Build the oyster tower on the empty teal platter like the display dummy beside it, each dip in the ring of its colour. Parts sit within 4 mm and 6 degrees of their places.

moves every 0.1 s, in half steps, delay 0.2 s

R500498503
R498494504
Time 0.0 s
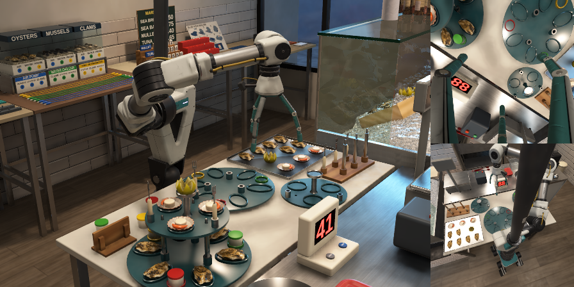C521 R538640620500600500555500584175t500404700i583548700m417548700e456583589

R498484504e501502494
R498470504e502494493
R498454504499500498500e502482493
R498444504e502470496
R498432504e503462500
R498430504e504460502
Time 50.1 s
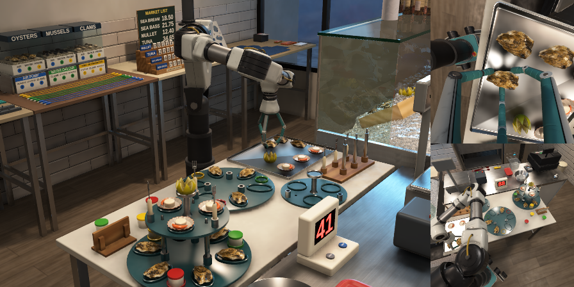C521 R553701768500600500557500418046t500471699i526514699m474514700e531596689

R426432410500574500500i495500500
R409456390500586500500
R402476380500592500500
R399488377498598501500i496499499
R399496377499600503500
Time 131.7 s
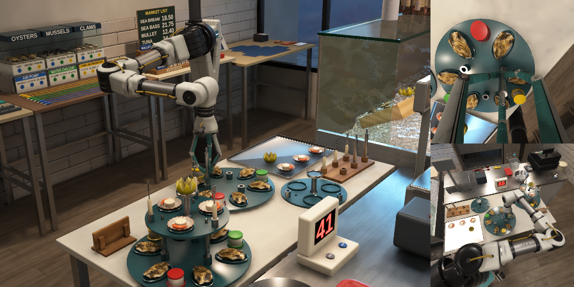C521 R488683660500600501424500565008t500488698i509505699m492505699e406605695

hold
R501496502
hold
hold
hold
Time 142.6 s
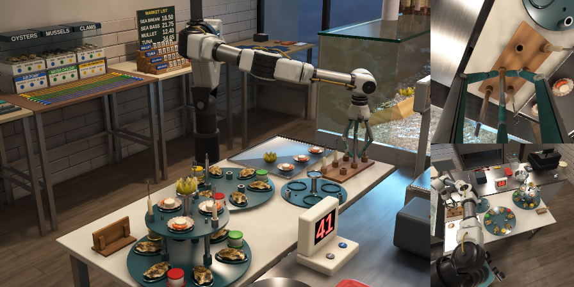C521 R630689703500600500424500565020t500483700i514508699m486508700e542598696

Rt500506500m505497500
Rt500506500i496498500
Rt500502499m502499499
Rt500506497i492495497m509495496
Rt500510496i487492494m514492494
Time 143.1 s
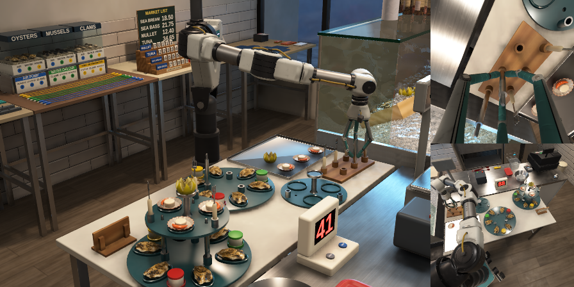C521 R630689703500600500424500565012t500488700i511507700m489507700e542598696

hold
Ri488493495
R499488503
R499472503
R499448503
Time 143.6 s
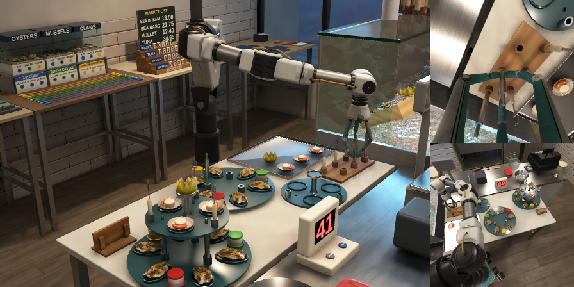C521 R630689703500600500424500565009t500490699i510506699m490506699e542598696

R496420502
R484396498t500510497i487493495
R460380486t500511496i485491494m515491494
R428380471t500513495i484490493m517490493e435438442
R396396458i483489492m518490492e407446426
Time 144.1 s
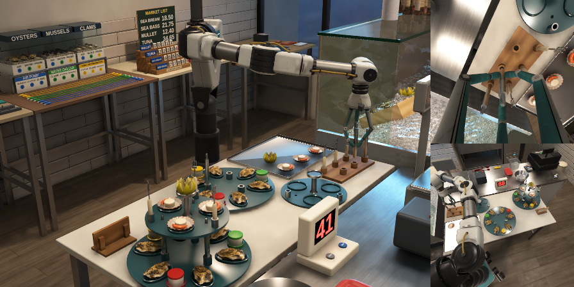C521 R629676703500600500424500565009t500490699i510506699m490506699e541592695

R373422449e385462420
R360446443e370478422
R352464440e360490428
R350476441e360498439
R350486441e353504448
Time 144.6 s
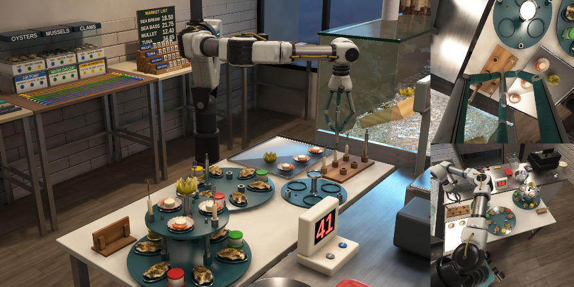C521 R606658692500600500424501565009t500490698i510506699m491506699e520582679

R350492441
R349494439
R349496439
R349496439
R350500441
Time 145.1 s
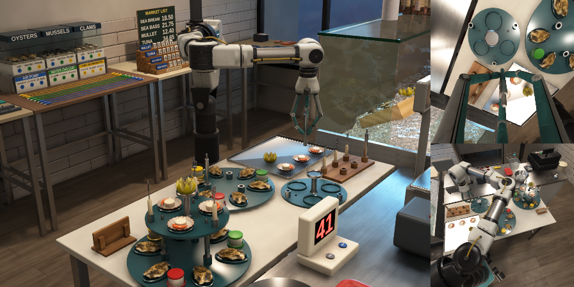C521 R574656679500600500424500565009t500490698i510506699m491506699e488582668

R352506440
R352514440
R354526441
R358542444
R371562449
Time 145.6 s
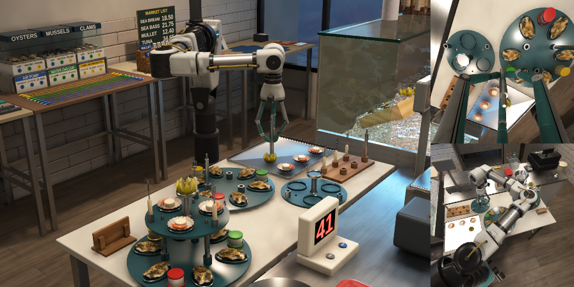C521 R542658665500600500424500565009t500490698i510506699m491506699e456588668

R394582457i482490492e412522534
R422592469e440518527
R455582484
R478560494
R492532501
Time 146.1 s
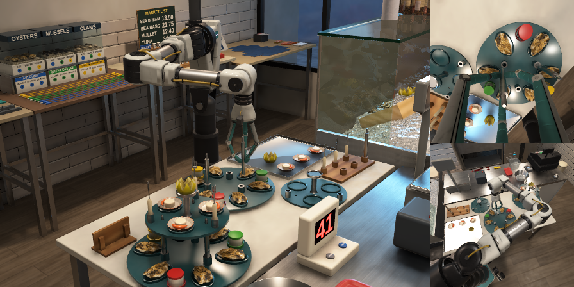C521 R519674655500600500424500565009t500490698i510506699m490506699e433592675

R497512503
hold
hold
hold
hold
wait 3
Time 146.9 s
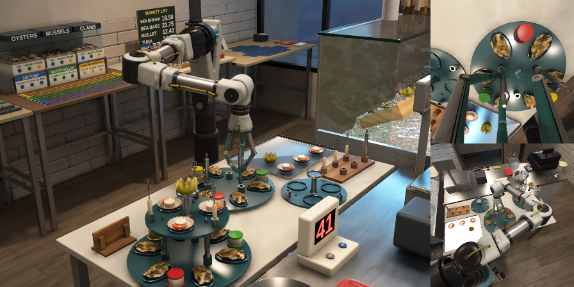C521 R517680654500600500424500565009t500490698i510506699m490506699e432593675

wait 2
R500500504
R502504504
R502508504
R502506504
R499504503
R499502503
R499502503
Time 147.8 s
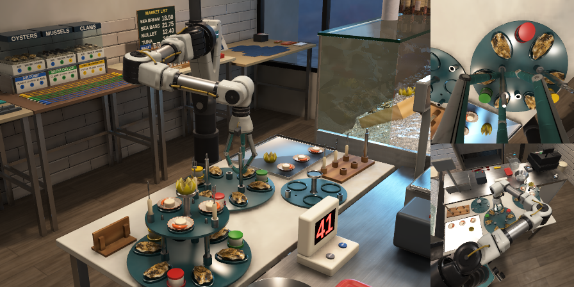C521 R518682654500600500424500565009t500490698i510506699m490506699e432593675

R500502504
R500502504t500511496
R499502503
R499504503
R499506503
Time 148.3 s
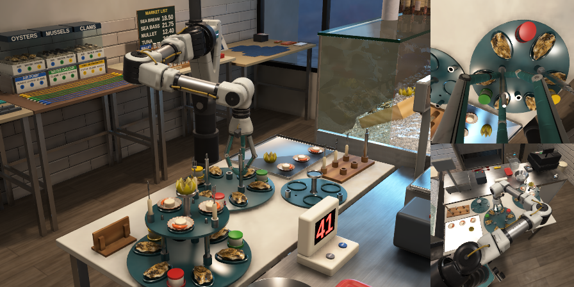C521 R518683654500600500424500565009t500490698i510506699m490505699e433593675

R499510503
R499510503
R497510503
R497510503
R497512503
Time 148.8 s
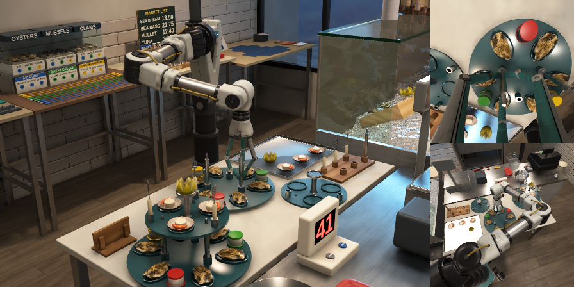C521 R518685654500600500424500565009t500490698i510506699m490505699e433592675

R499512503
R500510504
Ri482489491m519491492
hold
hold
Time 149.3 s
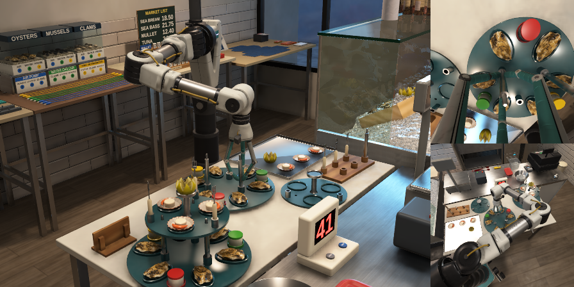C521 R518688654500600500424500565009t500490698i509506699m490505699e434592674

R499494503t500510497i484491493m516492494
Rt500504499i493496498m507497498
R499492503t500499500i501500500m499500500
R499488503i501501500m499501500
R499474503t500499500i501501500m499501500
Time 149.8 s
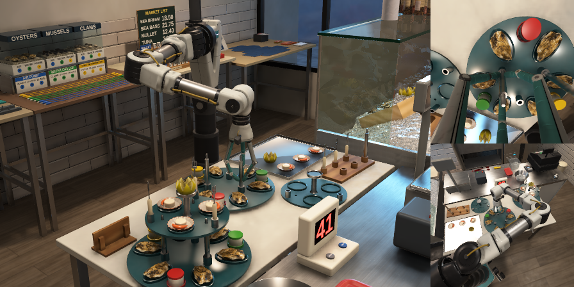C521 R518689654500600500424500565009t500490699i510506699m490506699e434592674

R499456503t500498500i501501500m499501500
R499420503t500495500i503502500m497502500
R500388504t500491500i507503500m493504500e488506507
R510366509i506503500e498504501
R525364518i504502500m496502500e518502492
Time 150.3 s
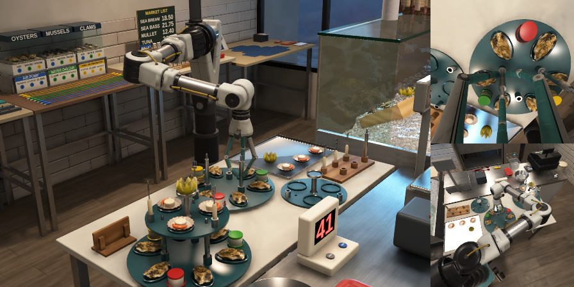C521 R518682654500600500424500565016t500486699i513508699m487508699e432592675

R565398536t500498500
R603440555
R632474569
R643492575
R644496577
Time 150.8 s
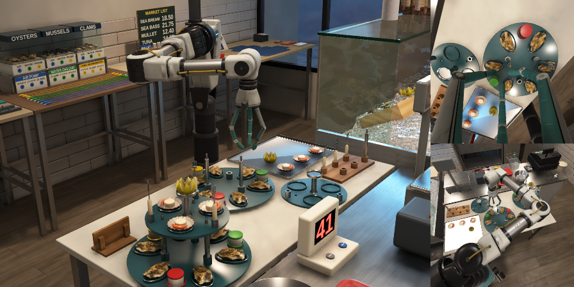C521 R527659659500600500424500565031t500478699i519511699m481511699e439591672

R642498577
R644498577
R644500577
R644498577e645482509
R642498577e642482519
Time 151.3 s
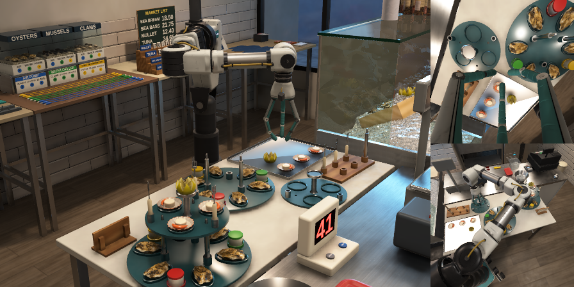C521 R557658674499600500424499565031t500478699i519511699m481511699e469585666

R642496576
R642496576
R642498576
R642498576
R642498576
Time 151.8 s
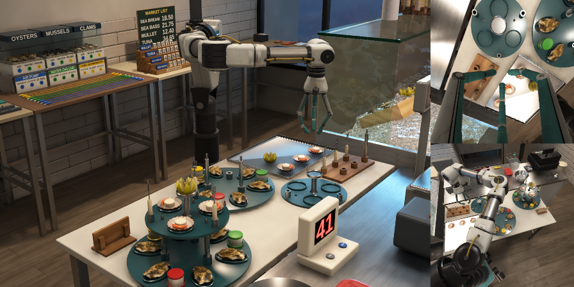C521 R588658690499600500424499565031t500477699i519511699m481511699e502582671

R642498577
R642498577
R642498576
R634502572
R620510565
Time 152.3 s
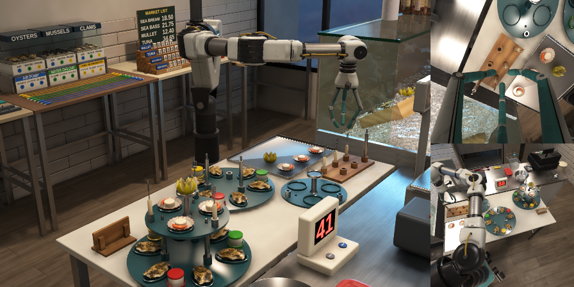C521 R619659705499600500424499565031t500477699i519511699m481511699e532582687

R587520548
R553530530
R523524514
hold
hold
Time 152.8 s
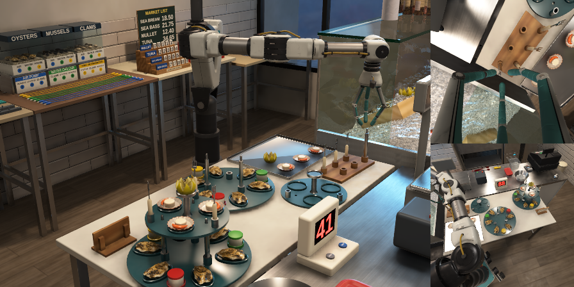C521 R642662718499600500424499565031t500477699i519511699m481511699e553586710

hold
hold
hold
hold
R499514503t500499500m501500500
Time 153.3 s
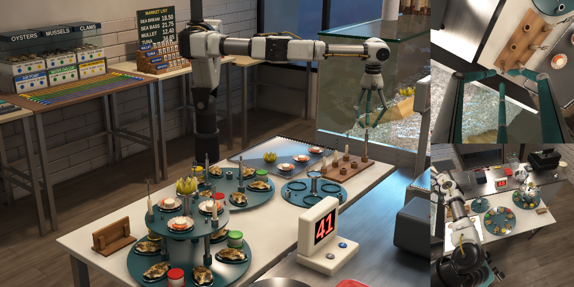C521 R644664718500600500424500565031t500477699i519511699m481511699e554587711

R499534503t500504499i494496498m506496498
R497564503t500501500i499499500m501499500
R496582502t500501500i498499500m503498500
R496594502t500507499i491495498m509495498
R496596502t500500501i499500500m501500500
R497580503t500498501i504503501m495503501
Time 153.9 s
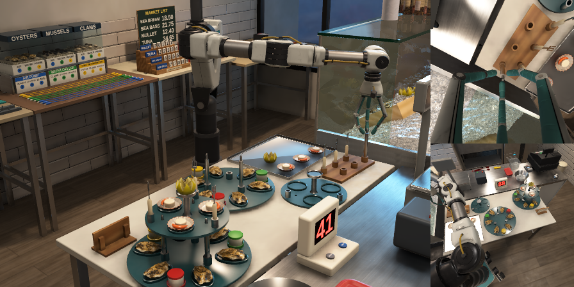C521 R644673718499600500424499565026t500479699i516509699m484509699e555591712

R497560503i507504502
R497532503
hold
hold
hold
